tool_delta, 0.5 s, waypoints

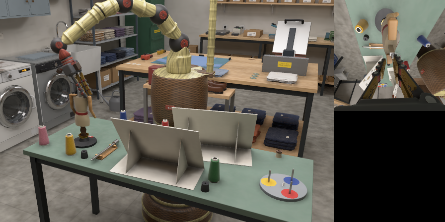R -427 502 1605, 44 90 -6, 27 -7 96, 23. Base. Camera 805, 0 35 94, 100 -1 0

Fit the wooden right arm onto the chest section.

R501500502500500500517 B500500500
